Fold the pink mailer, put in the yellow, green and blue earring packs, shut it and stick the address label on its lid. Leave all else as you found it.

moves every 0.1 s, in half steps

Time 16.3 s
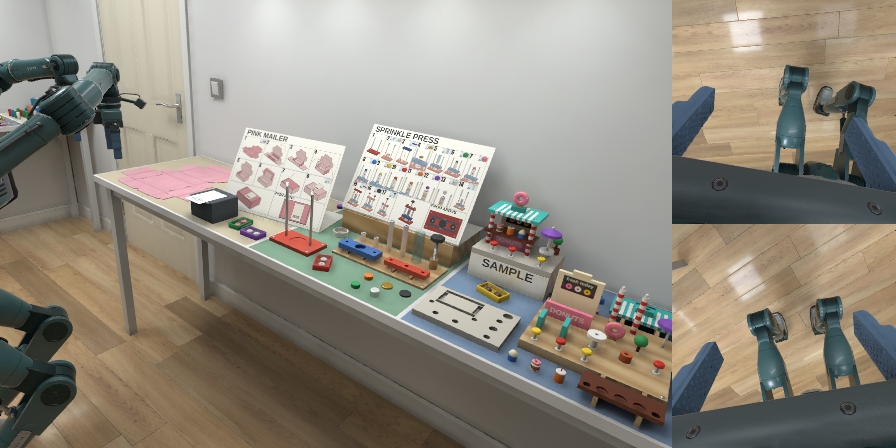C523 R344591568500600500556500417110e358549495 L295592609500600500555500417110e225551630

hold
B503502502
B511506508
B521512516
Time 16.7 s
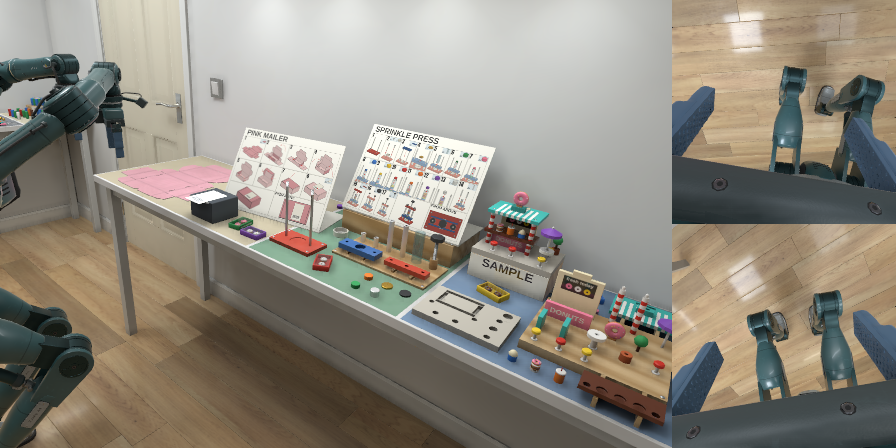C523 R345591572500600500558500418110e359549498 L295591612500600500557500418110e224551631

B532518524
B541524530
B547528535
B551531539
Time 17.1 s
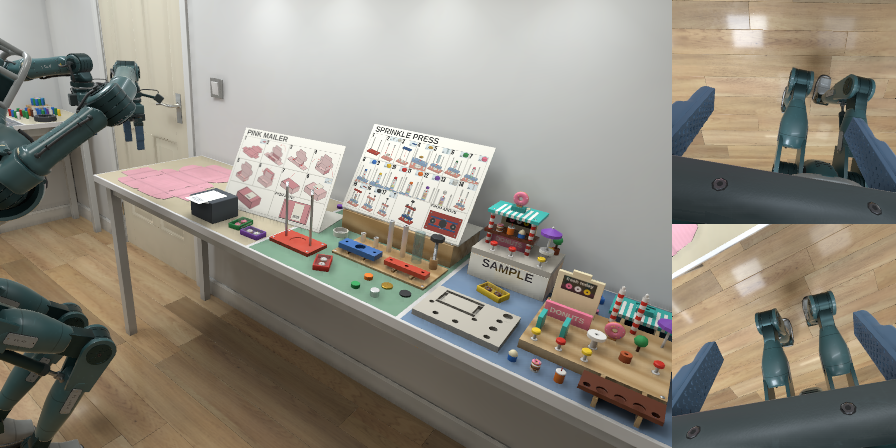C523 R348591600500600500565500424110e368549525 L294592635500600500564500423110e222551646

B554533541
B555533541
B553532540
B549530538
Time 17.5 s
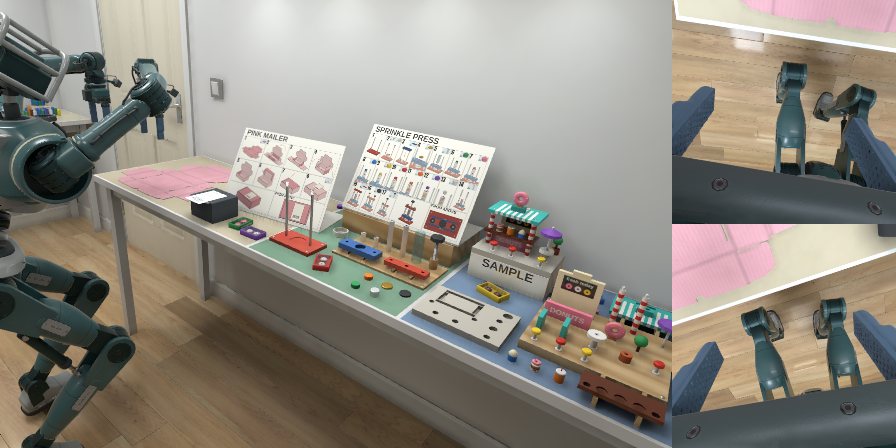C523 R347591636500600500574500433110e377549564 L289592664500600500573500432110e217551666

B543526533
B536521527
B527515520
B517510513
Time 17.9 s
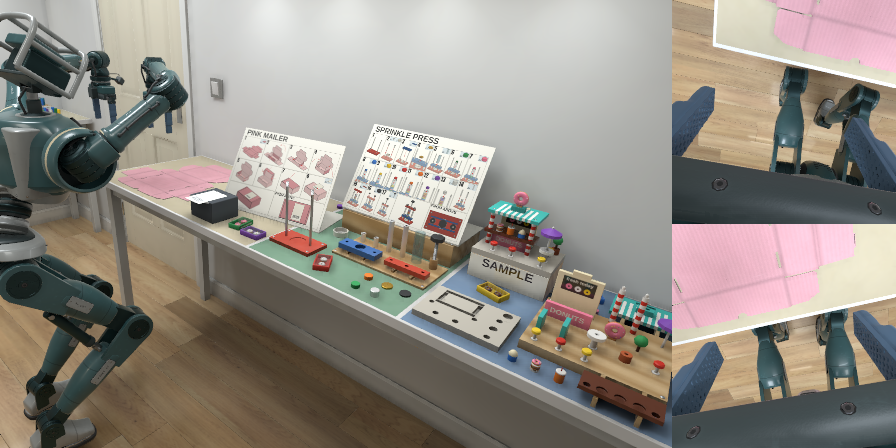C523 R344591658500600499579500439110e380549591 L285592682500600500578500438110e212551679

hold
hold
hold
hold
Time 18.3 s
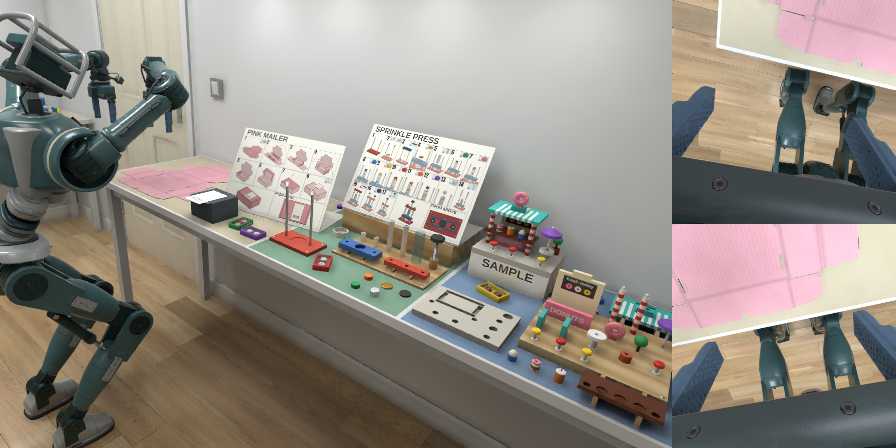C523 R344591658500600500579500439110e380549594 L284592682500600500579500438110e211551680

hold
hold
hold
R505546519500500500489 L501522504500500500486
R511592535500500500477 L502544512500500500473
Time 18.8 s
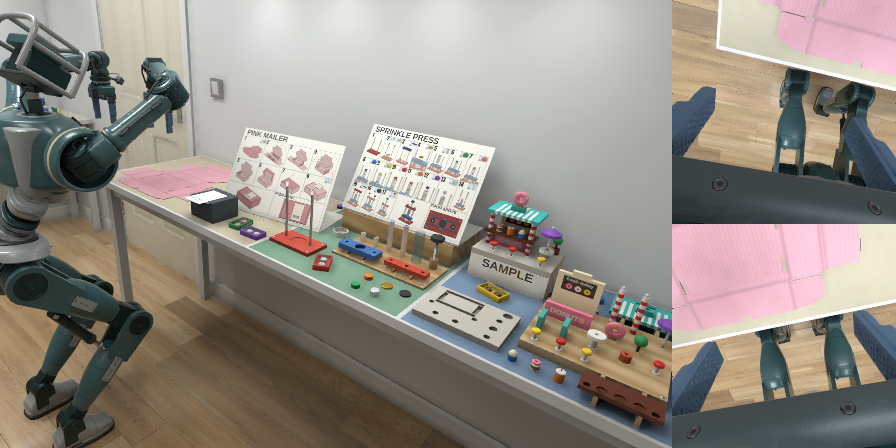C523 R344592659500600500579500439110e380550595 L284592682500600500579500438109e211552681

R512612544 L503554516
R512608544500500500477e504546533 L502552512500500500474
R513606541 L502550512
R513606541502502499483 L503552513500500500478e499514508
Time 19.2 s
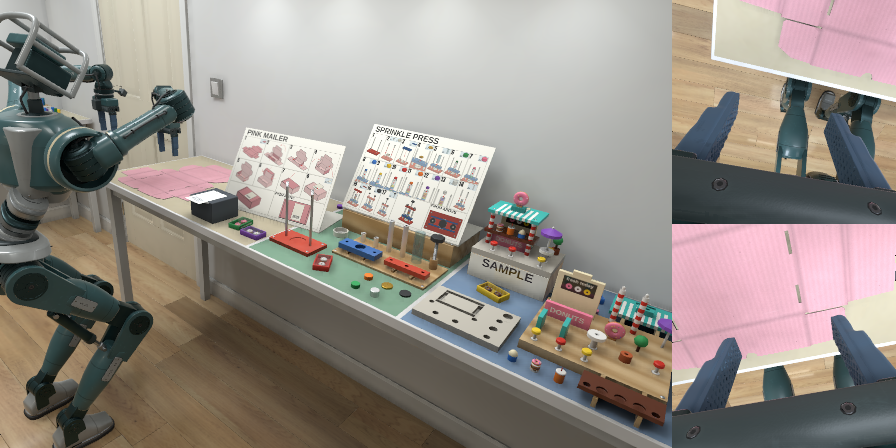C523 R347619669500600499579500439076e381561603 L285605685500600500579500438069e210556683

R511608542 L503552513e501514507
R511600540 L502550512500500500481
R507560525 L502550512
R503520507 L502552512500500500481e499532518
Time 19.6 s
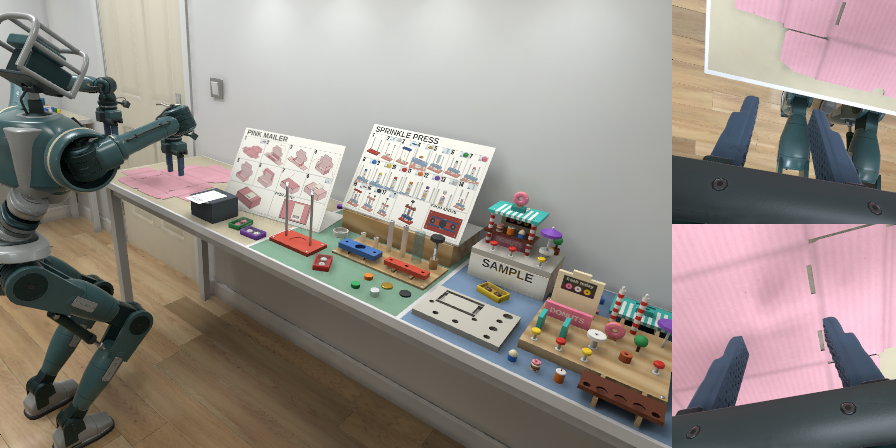C523 R349638677500600499579500438064e380573610 L285616688500600500579500438042e211560686

L502552512
L503552513502500499481
L503552513
L502550512500500500481
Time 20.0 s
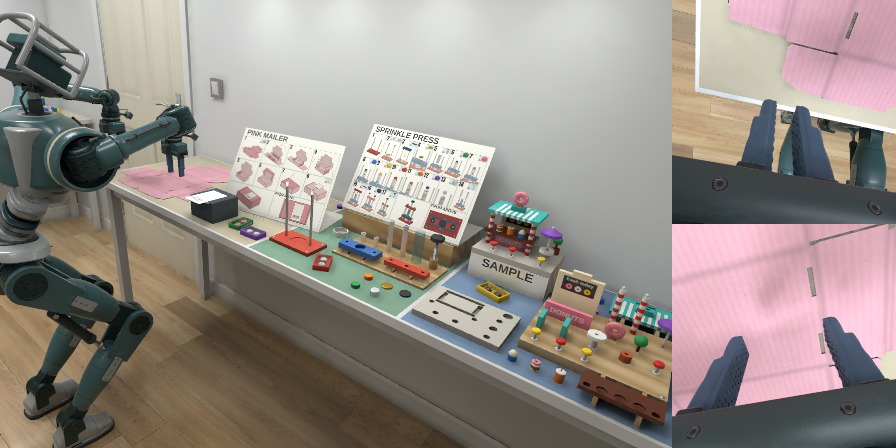C523 R349639677500600500579500438064e380572610 L286628690500600500579500438014e211566689

L500550513
L502548512
L502530506
hold
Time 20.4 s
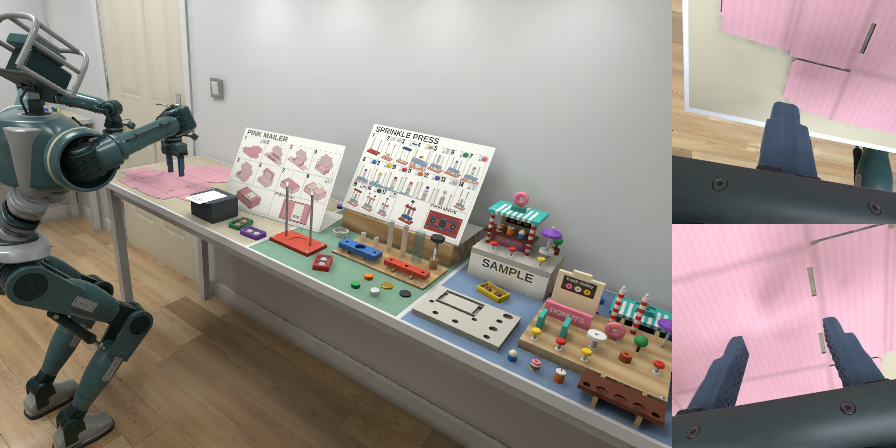C523 R349639677500600500579500438064e380572610 L286637692500600500579500438000e212569691

hold
hold
hold
R493542513 L494544518e495536509
R486582524500498500500 L491586530
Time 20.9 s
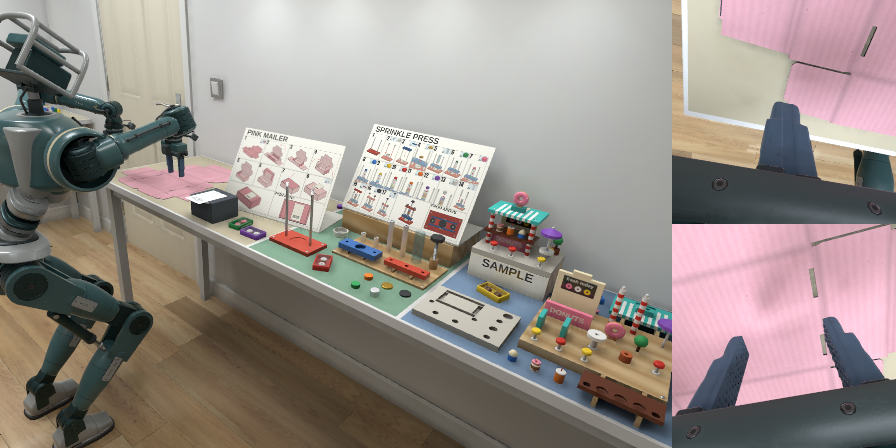C523 R349642678500600500579500438064e379574611 L286640694500600500578500438000e212572691

R488584520 L493584523
R497556505 L502552506502502499500
R500532497 L509524492e511516507
R500534497 L514508491e511516507
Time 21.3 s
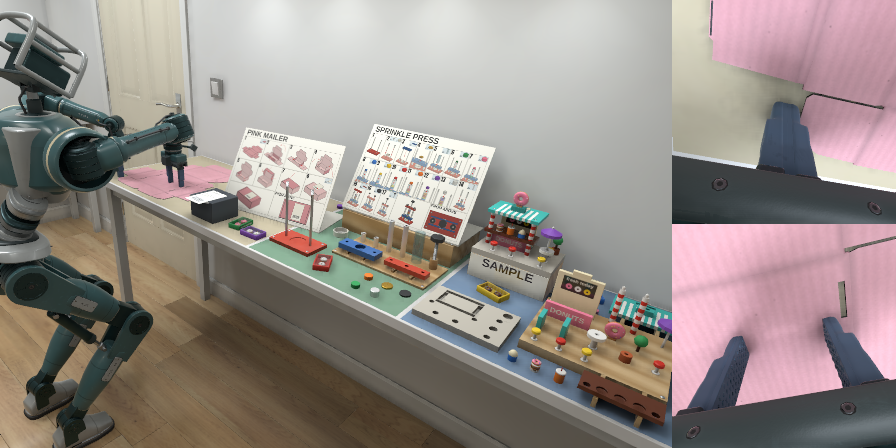C523 R347651681500600501579500439063e377580614 L285652696500600501578501438000e213578693

L515496490497500500500
L512480493
L517462489
L525452483
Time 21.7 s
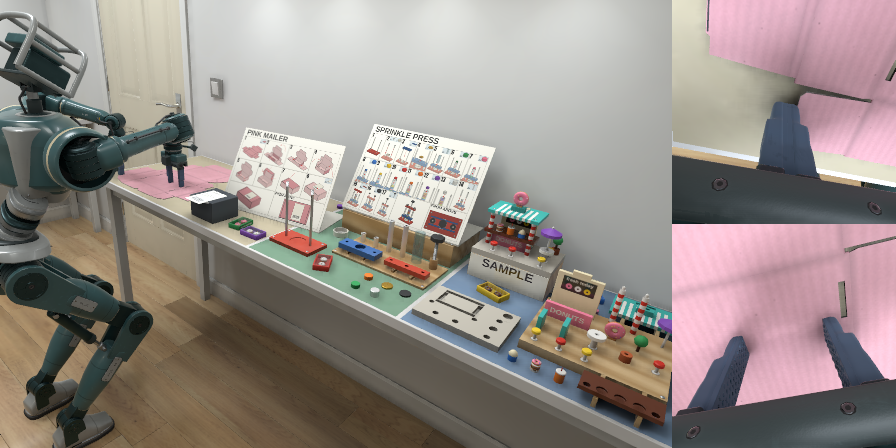C523 R347651681500600501579500439063e377580614 L286648695499600501578502438000e214578694

L534452475
L543460468
L553482460
L559506455e562480509
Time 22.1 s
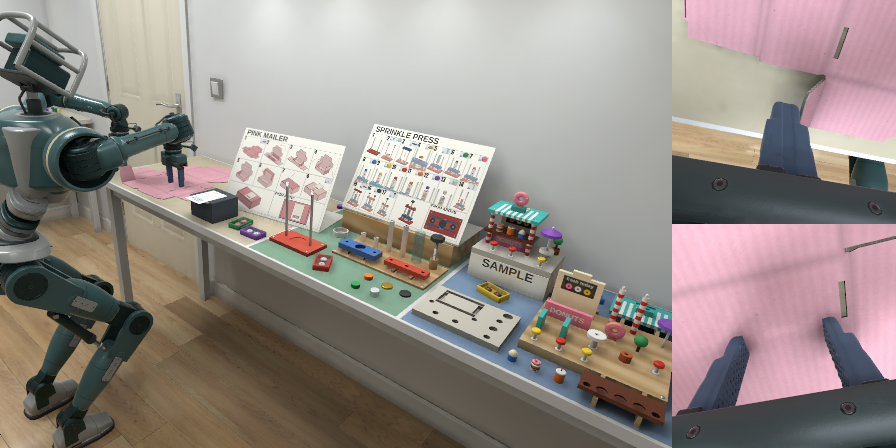C523 R347651681500600501579500439063e377580614 L294640689499600501578501438000e221573695

L559526455e570486510
L556544457e573498510
L542550469
L525544483
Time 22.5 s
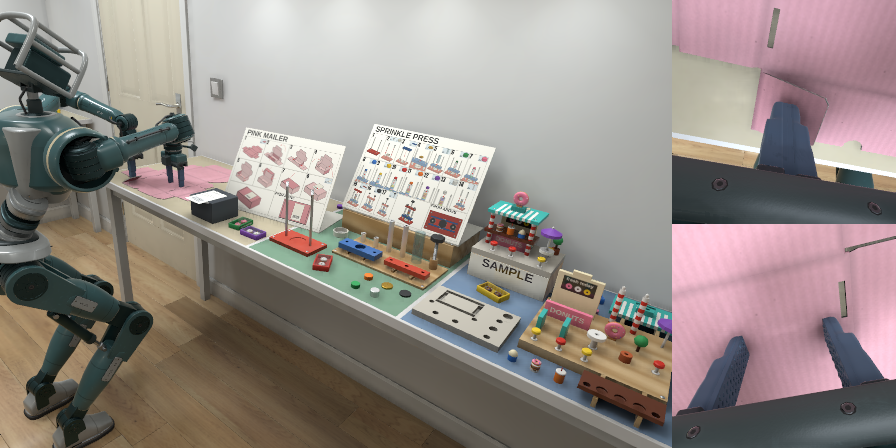C523 R347651681500600501579500439063e377580614 L305648680500600500578501437000e236572697

L512526493
L507504499
L509466498
L511426494
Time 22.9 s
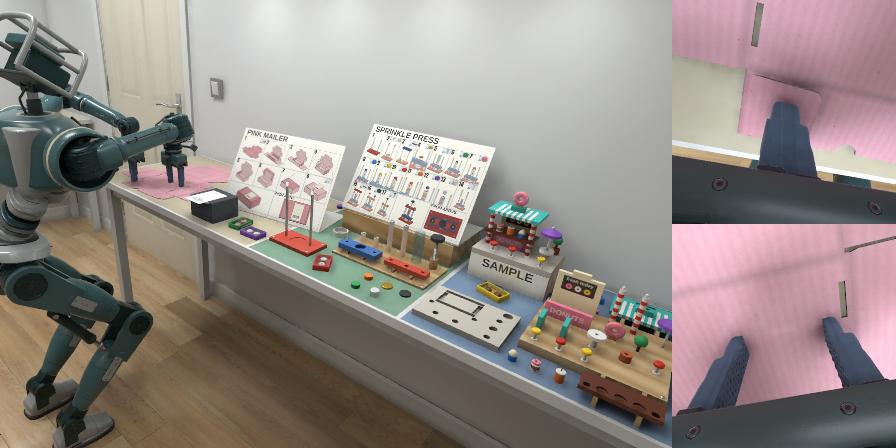C523 R347651681500600501579500439063e377580614 L307649679500600500578500438000e238572697

L506416498
L502436512
L507472559e489492496
L512504606e494510502
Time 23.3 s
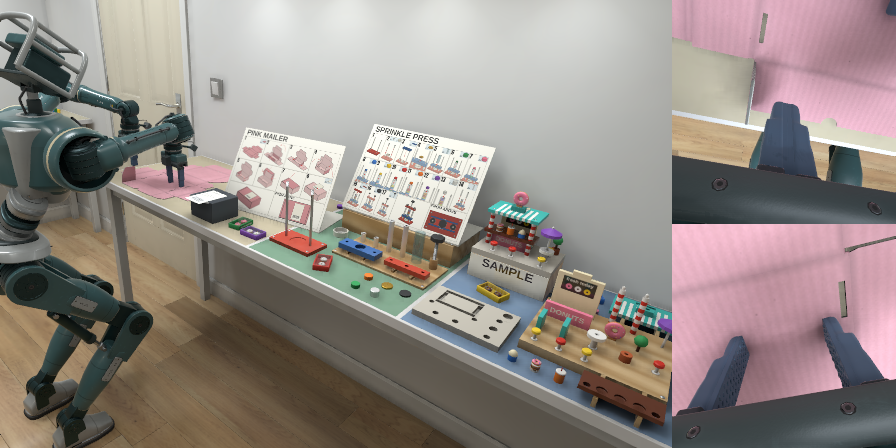C523 R347651681500600501579500439063e377580614 L308634680500600500578500437000e236567696

L515528627e502524509
L515540627e514532511
L517544625e524532511
L517546625e533532509
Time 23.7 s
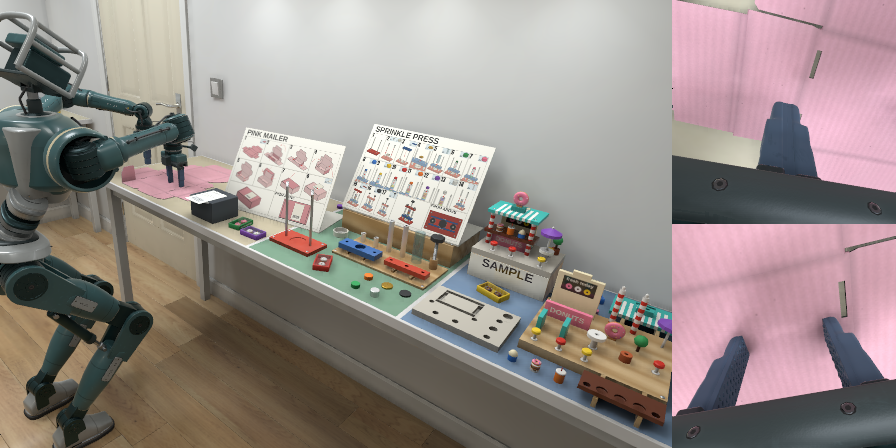C523 R347651681500600501579500439063e377580614 L310640706500600499578500438000e238573698

L517548625502500499500e542532507
L516548615
L514546571
L510542522
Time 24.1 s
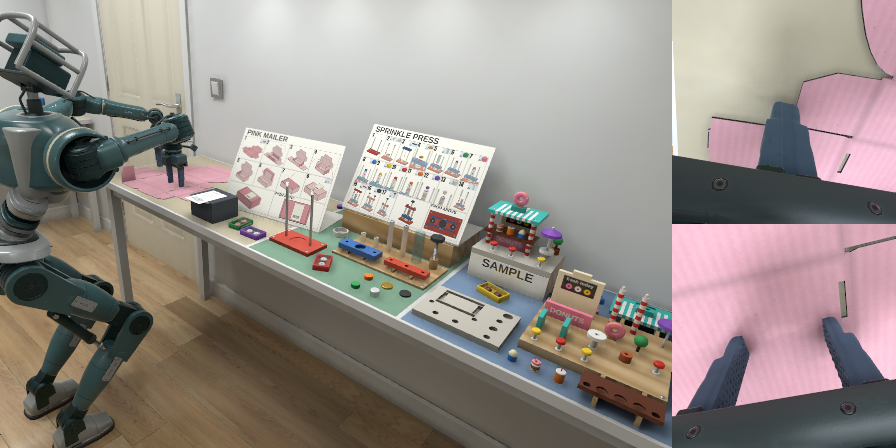C523 R347651681500600501579500439063e377580614 L312649731500600499578500438000e248581699

L512526498
L514510491
L514492491
L515478490
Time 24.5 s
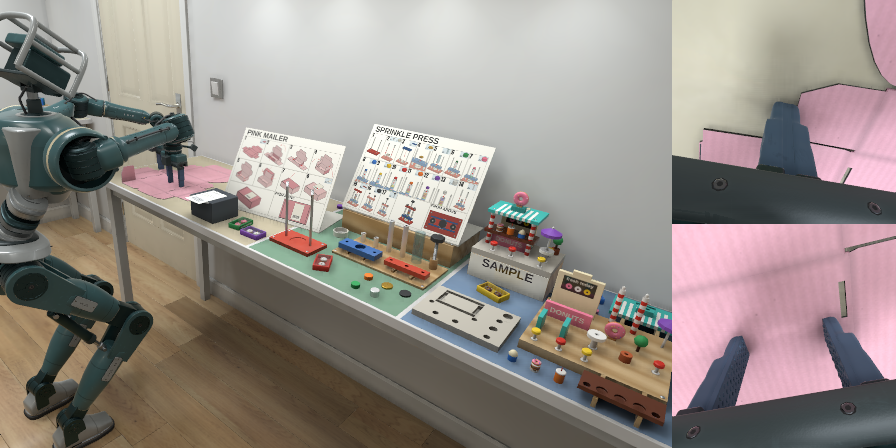C523 R347651681500600501579500439063e377580614 L313652731499600501579501438000e249581699

L521462485
L528456480
L537456473
L544466465
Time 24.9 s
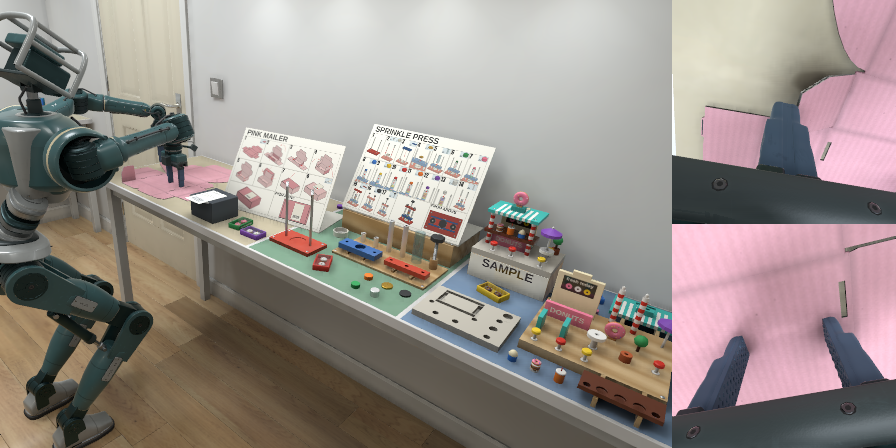C523 R347651681500600501579500439063e377580614 L317642729499600501579502438000e250577698

L554486456
L557506453
L559528455
L556548457e546512491
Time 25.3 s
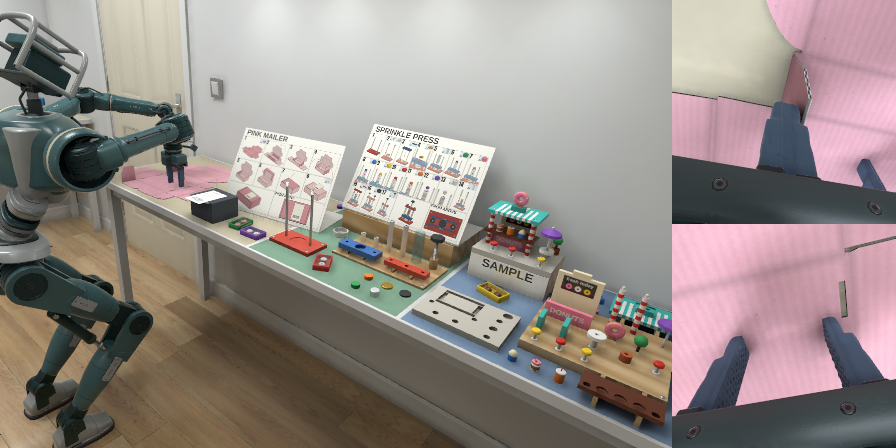C523 R347651681500600501579500439063e377580614 L329642719500600501578501438000e259577697

L542554469
L525548483
L513528494
L506512501
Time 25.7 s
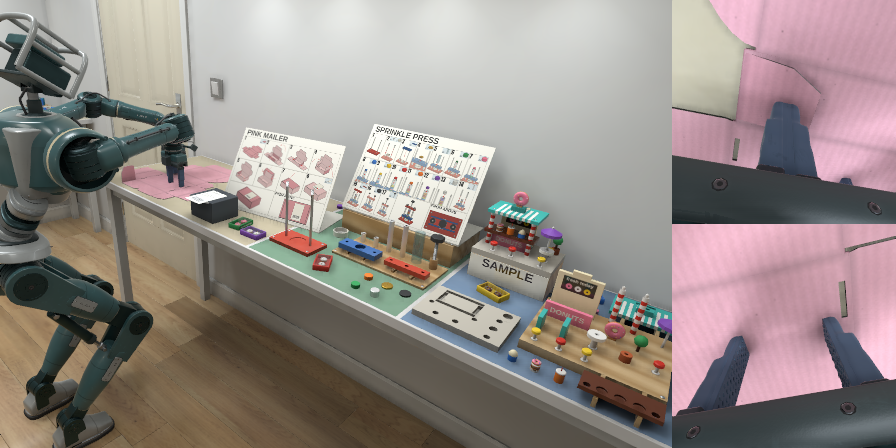C523 R347651681500600501579500439063e377580614 L335650714500600500578500438000e265580696

hold
hold
L506464498
L511424494
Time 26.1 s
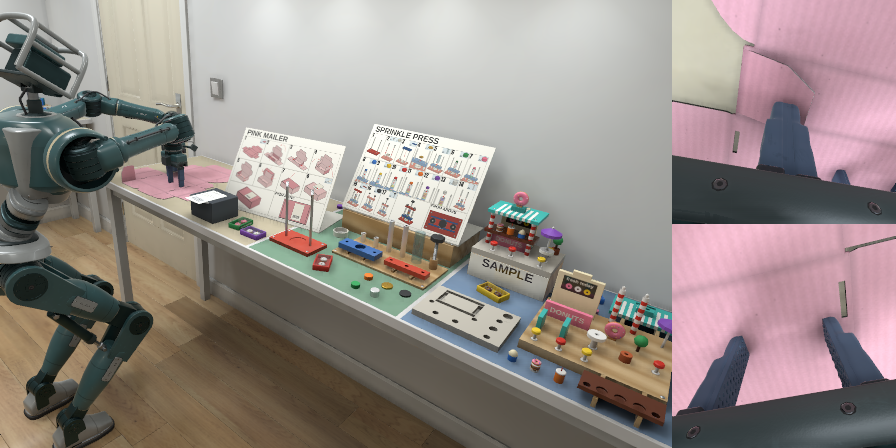C523 R347651681500600501579500439063e377580614 L335648714500600500578500438000e265579696

L507416497
R501526494498500501494 L497436500500500500540
R505492481 L481470487498500501540
R508456460498500501480e526458469 L468500470498500501540
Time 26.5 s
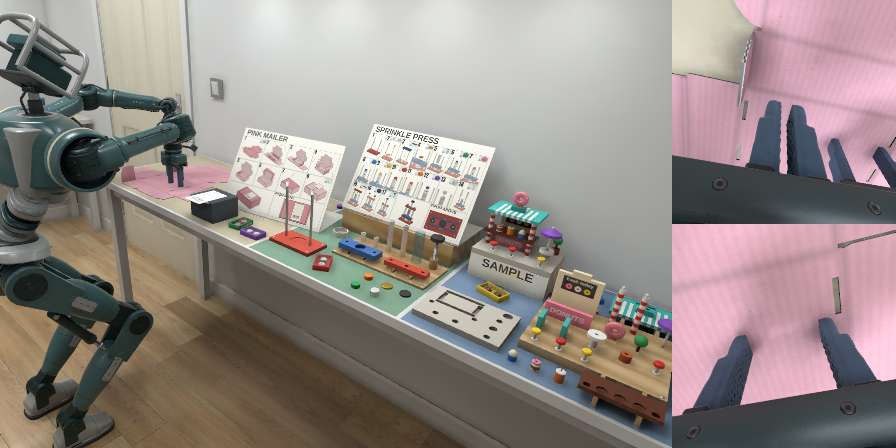C523 R348649678500600500579500439053e378579613 L334634711500600500578500438012e262572695

R513444440 L462514459500500500540
R517464422500500500480 L464516459500500500540
R519484415 L474524465500500500540
R519486415500500500480 L483530470500500500540e484500503
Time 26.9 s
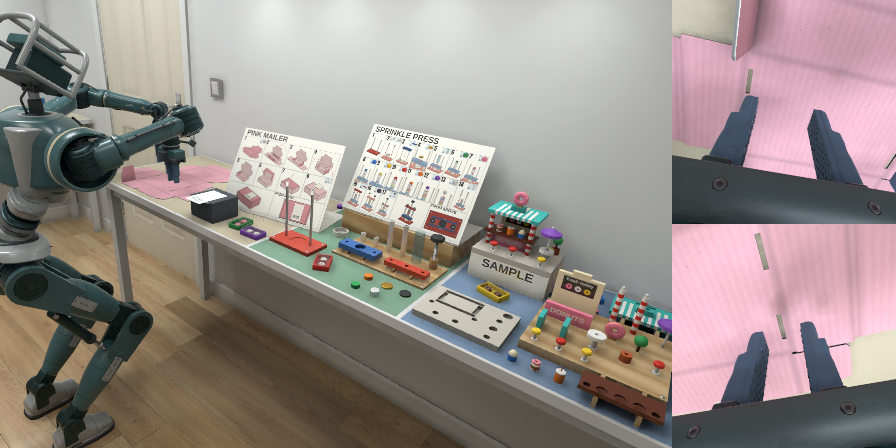C523 R352642661500600500579500439025e388570601 L327638703500600500578500438048e254572697

R519486415 L489536473498500501540e494504502
R520486414498500501480 L494540477498500501540e500510503
R520486414 L498546481500500500535
R518486421 L497552484
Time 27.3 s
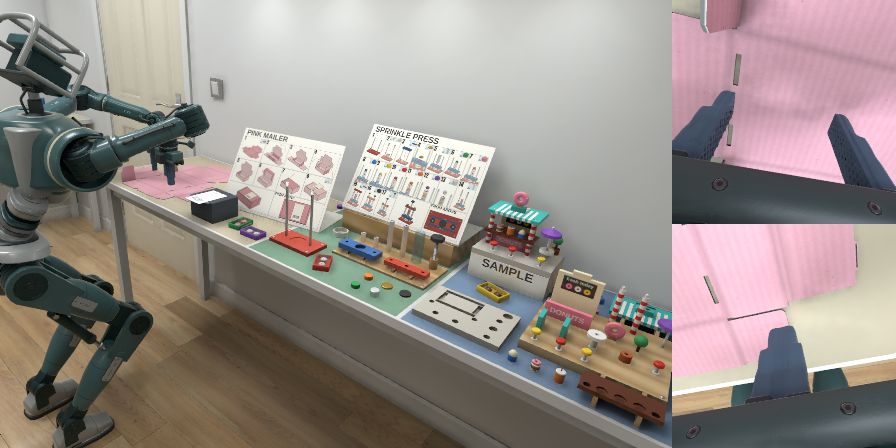C523 R356638643499600501579501439000e397567585 L326647698500600500578500438084e253573697

R509492451499500498500 L500556490
R505498483 L500556497
L500536500
hold
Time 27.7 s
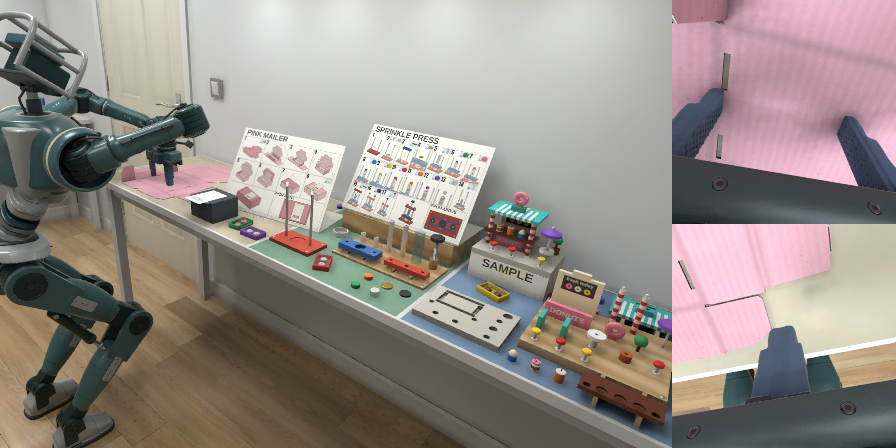C523 R357637638500600501579500439000e400566579 L326652697500600501578500438097e254576698

hold
hold
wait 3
R504502505
hold
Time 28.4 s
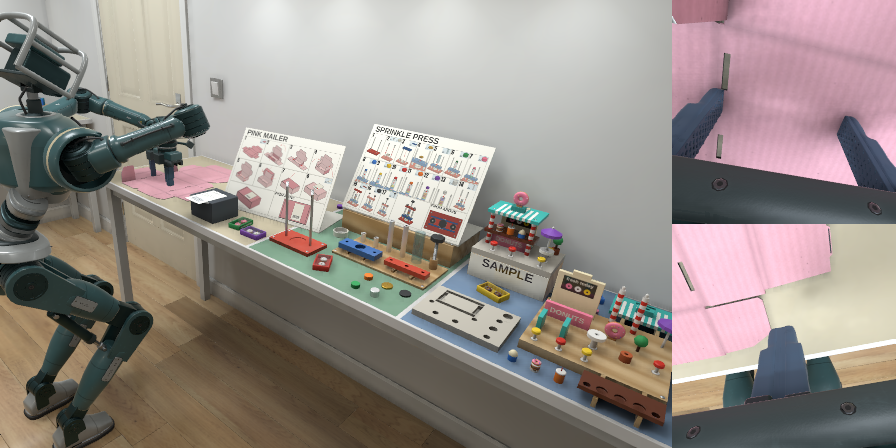C523 R357637639500600500579500439000e400566579 L326652697500600501578500438097e254576698

hold
hold
R499540506
R496576508e500528526
R496574508e499526524
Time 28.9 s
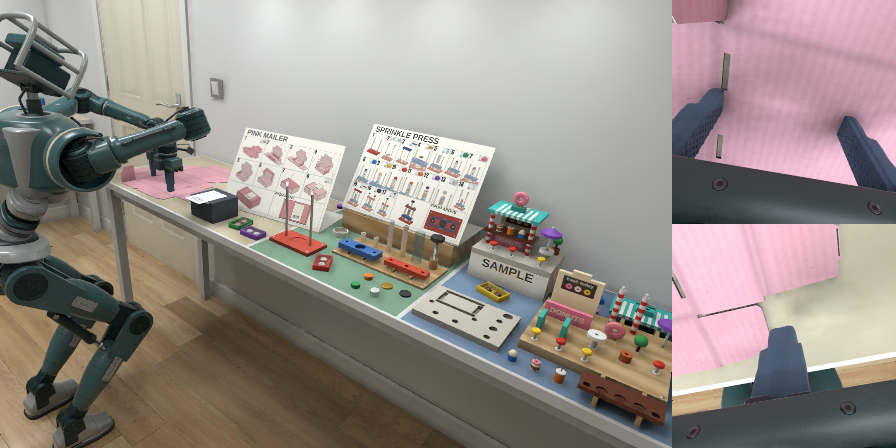C523 R356646639500600500579500439000e400570582 L326652697500600501578500438097e254576698

R496552508e498520520
R495528509
R489506512
R487494513
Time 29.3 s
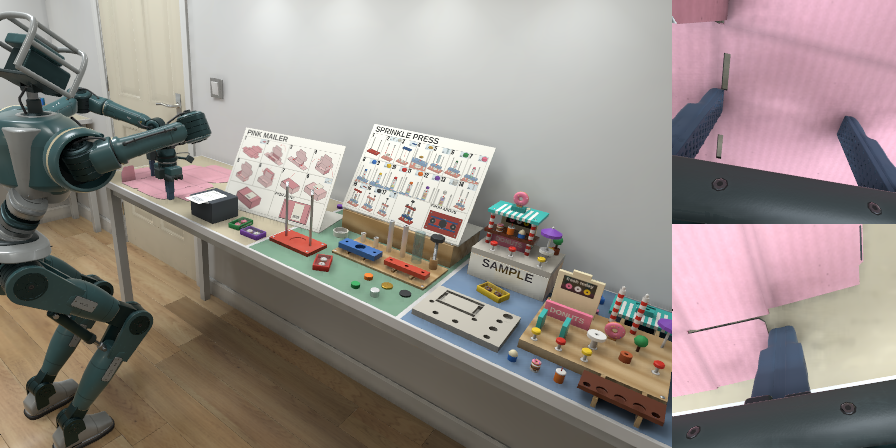C523 R355651640501600500579499439000e399572585 L326652697500600501578500438097e254576698

R492480512
R485462517
R476452522
R468452531
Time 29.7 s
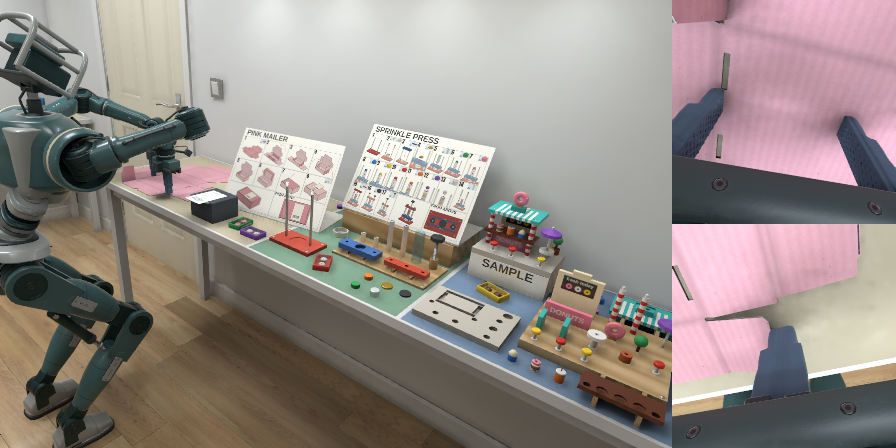C523 R354644642502600499579498439000e397569586 L326652697500600501578500437096e254576698

R461462537 L500536500
R450482546
R444504548e463498556
R444526548e459508561
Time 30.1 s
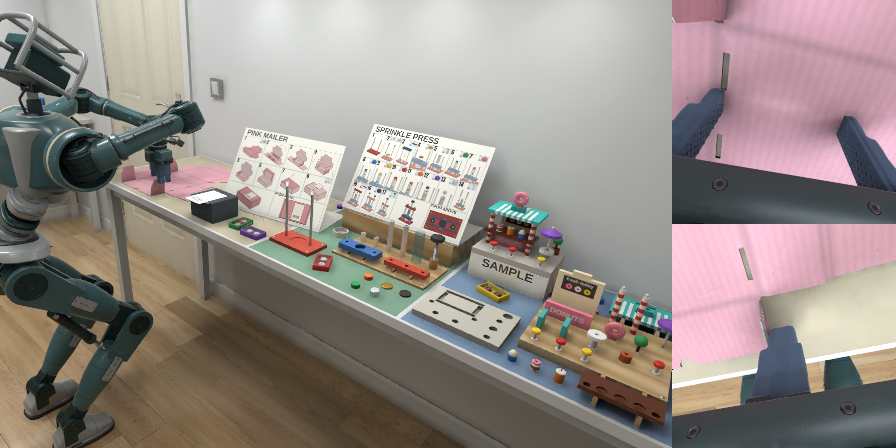C523 R343639650501600500579499439000e391566595 L326652697500600501578500437096e254576698

R447544546e459518561
R459552536
R476546522
R490528510
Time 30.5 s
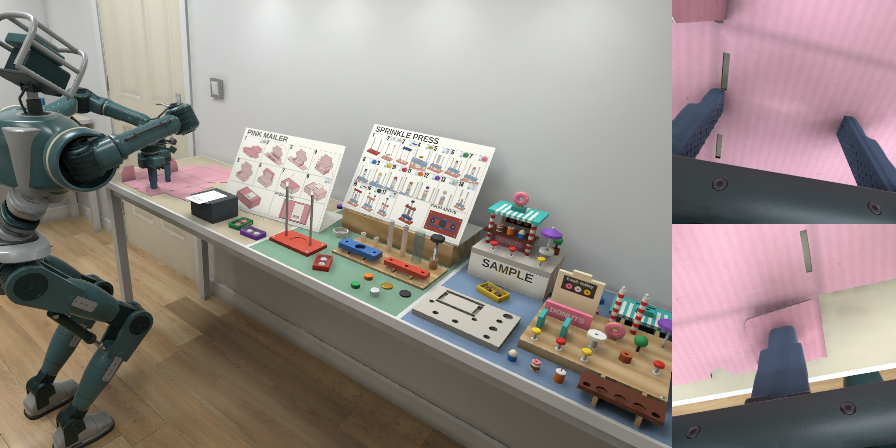C523 R334649657501600500579499439000e384571606 L326652697500600501578500437096e254576698

R498504507
R496464508
R493426511
R498418507
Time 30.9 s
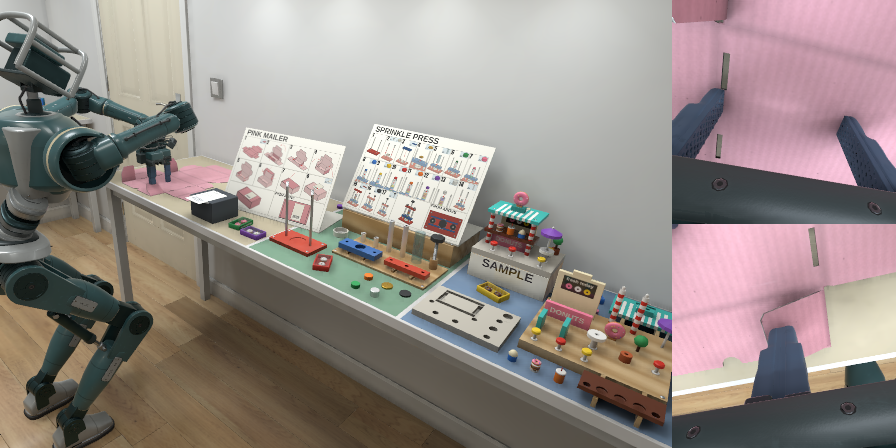C523 R333641658500600500579500439000e383568605 L326652697500600501578500437096e254576698

R511436504
R556472519e515490477
R603506535
R621530541
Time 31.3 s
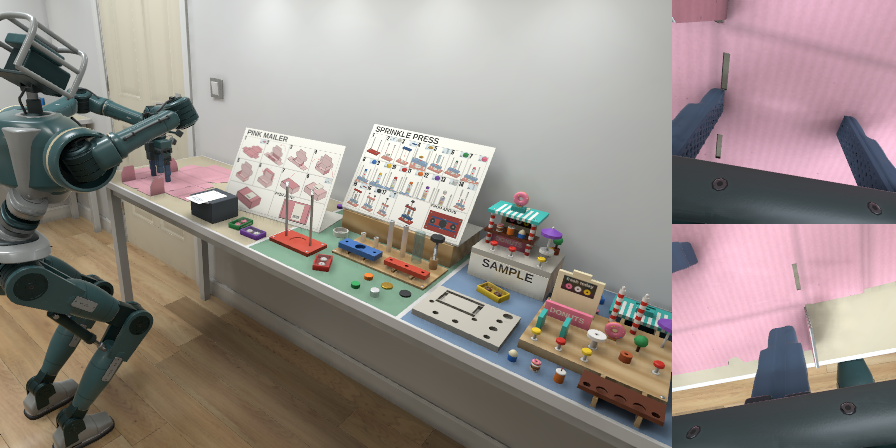C523 R344633661500600500579500439000e386566601 L326652697500600501578500437096e254576698

R621542541
R621546541
R619548542
R618548541
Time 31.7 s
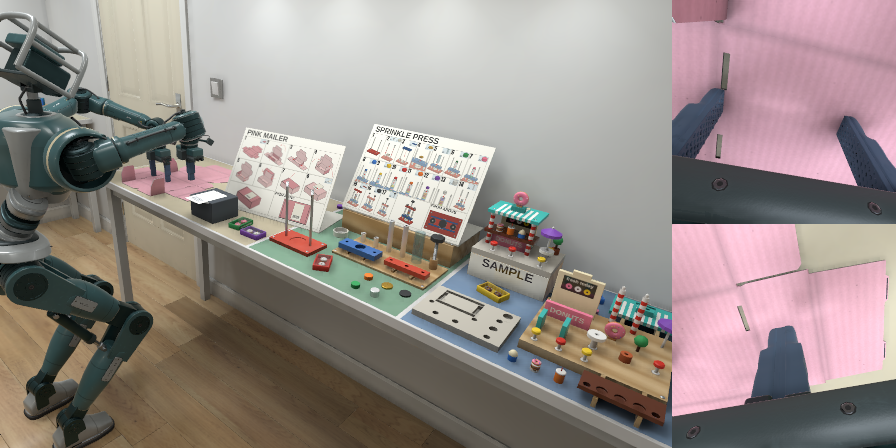C523 R370642670500600500579500439000e391576600 L326652697500600501578500437096e254576698

R608548538
R565546527
R517542515e493516513
R493526513
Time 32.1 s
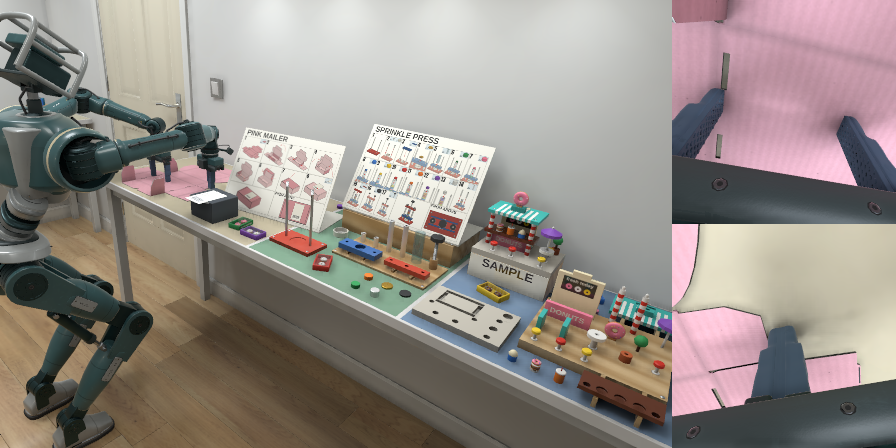C523 R384651676500600500579500439000e390583603 L326652697500600501578500437096e254576698

R487508516
R487494513
R489480512
R483464517
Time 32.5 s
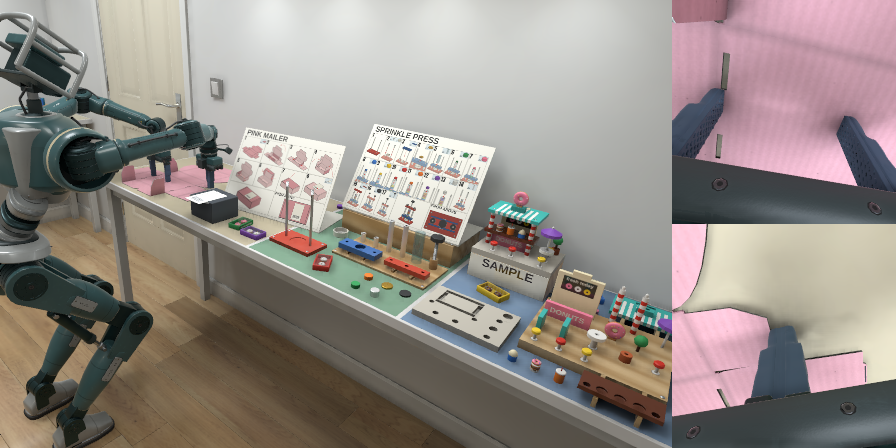C523 R383650677501600500579499439000e389582604 L326652697500600501578500437096e254576698

R476454522
R464456529
R456464535
R446484544
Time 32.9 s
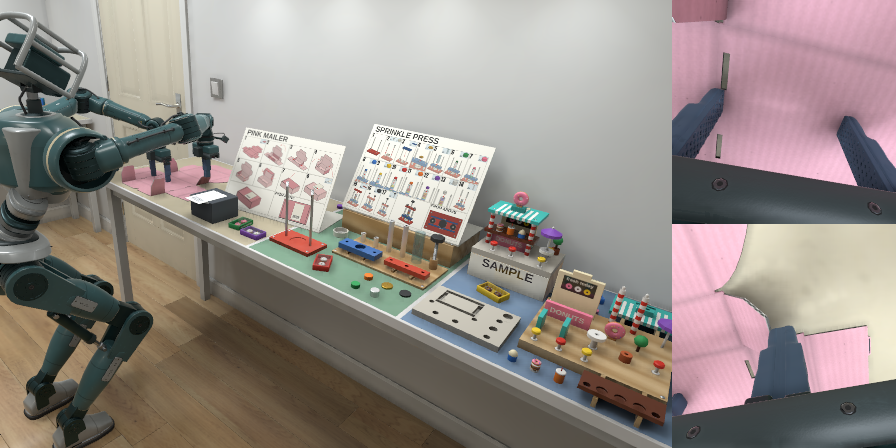C523 R378639681501600500579499439000e385577607 L326652697500600501578500438096e254577698

R438508550
R439532549
R444548545
R459554536
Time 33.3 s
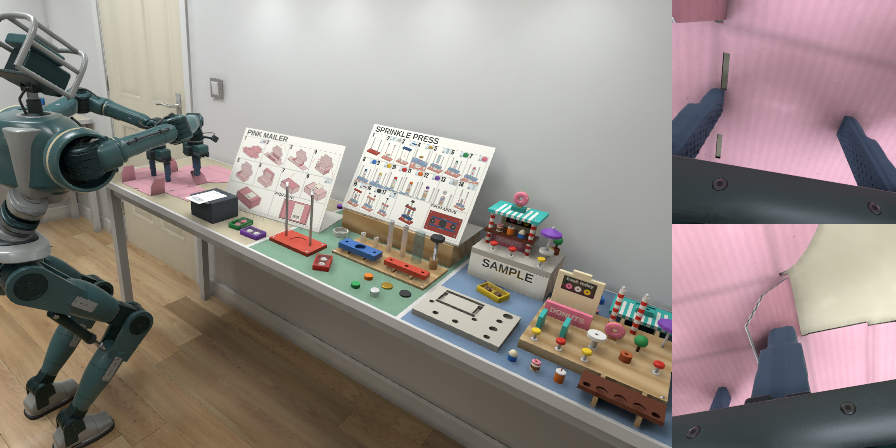C523 R365644690500600500579500439000e374582617 L326652697500600501578500438096e254576698

R475548523
R492528512
R498512507
hold
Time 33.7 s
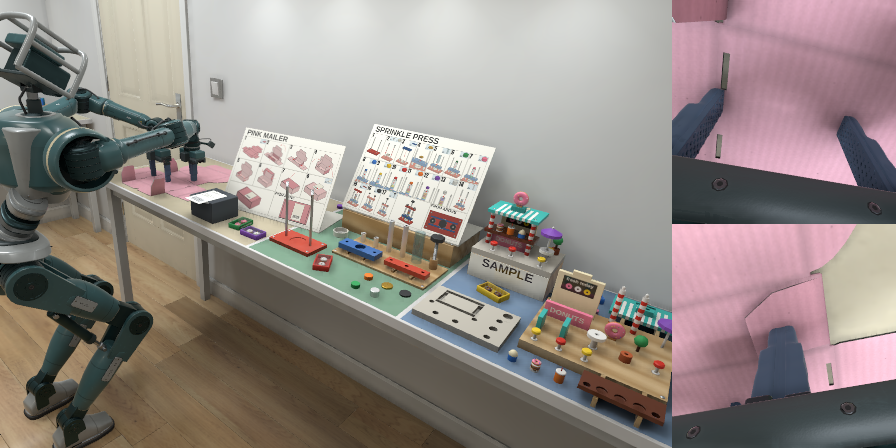C523 R362649693500600500579500439000e371586619 L326652697500600501578500438096e254576698

hold
R496464508
R493424511
R498416507
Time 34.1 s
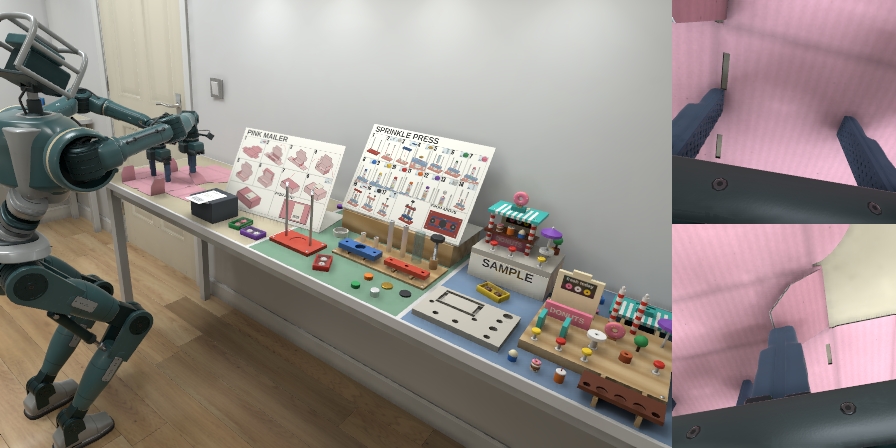C523 R360638694500600501579500439000e369582619 L326652697500600501578500438096e254576698

R502436496498504501513
R504462466498522501500
R504482435500544500526e566452441
R501492419500556500500e567450433
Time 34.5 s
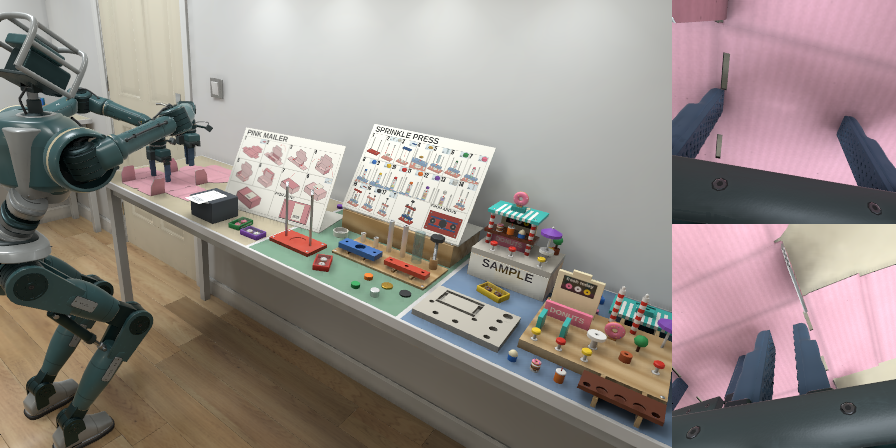C523 R361631686500600501568500427017e376573613 L326652697500600501578500438096e254576698

R493496418498562501522
R482502427498566501500
R471504436498570501518
R463506442498572501500
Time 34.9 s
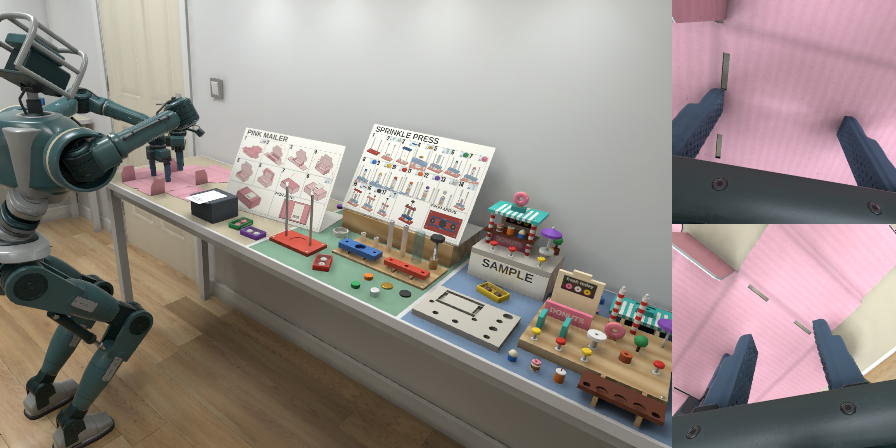C523 R356630668501600500519500402052e385565601 L326652697500600501578500438096e254577698

R459508446498574501517e504464471
R456510448500574503500
R456508448500574503517
R457508447498574501500
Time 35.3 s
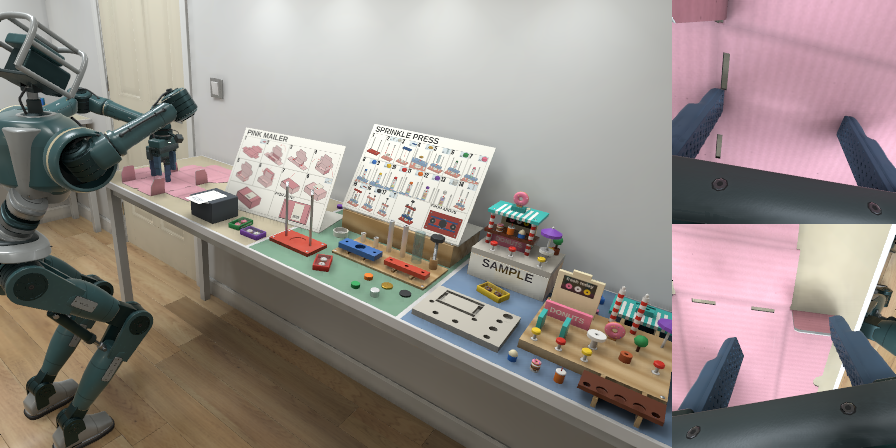C523 R346631655500600501464501407078e386558595 L326652697500600501578500438096e254576698

R458508449498572501500e486462483
R472506469498548501500
R490504490498520501500
R501504502
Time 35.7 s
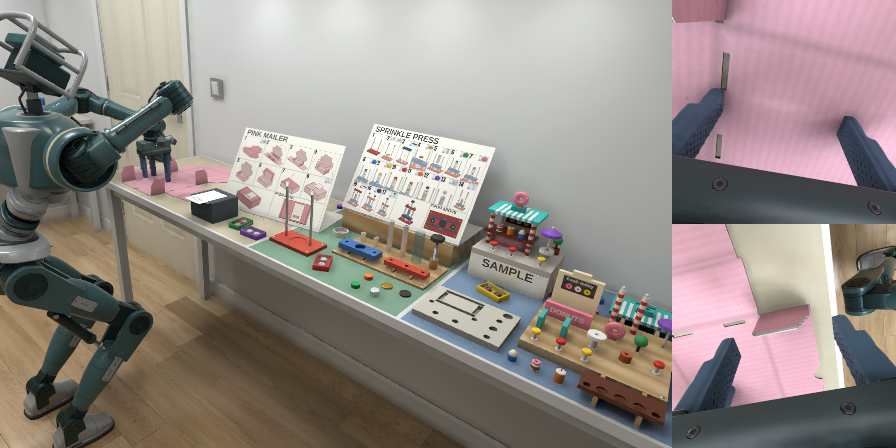C523 R341632649500600500439500421078e384552593 L326652697500600501578500438096e254576698

hold
R503506503
R503544503
R503592503
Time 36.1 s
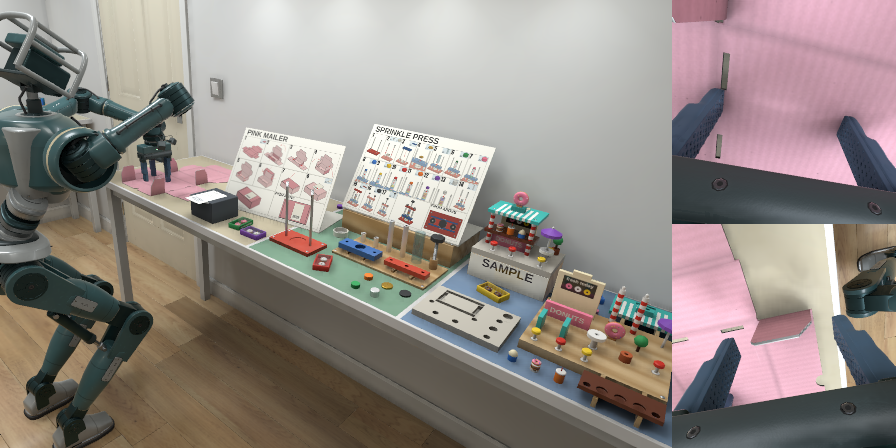C523 R341638649500600500439500421078e384554594 L326652697500600501578500438096e254576698

R506580508
R513534516
R518502522
R519496523
